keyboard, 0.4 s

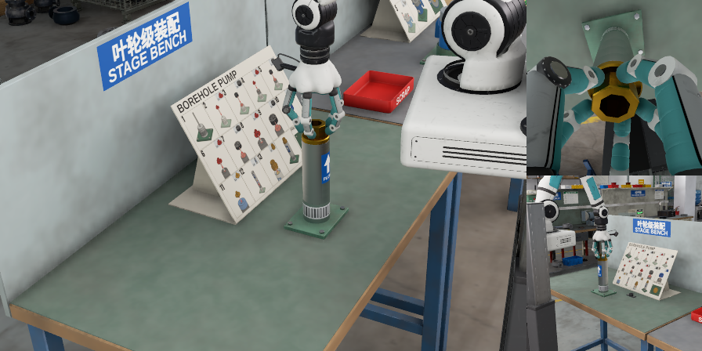R 77 715 1476, -1 100 0, 100 1 -9, 42, tips 0 -29 146, 24 -16 146, 16 24 146, -9 28 146, -29 -6 146. Base. Camera 951, -2 49 87, 100 5 0

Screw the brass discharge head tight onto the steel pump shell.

> r40 s1 z23 thumb 0 -10 0 index 15 2 0 middle 8 9 0 ring -12 6 0 little -8 -5 0
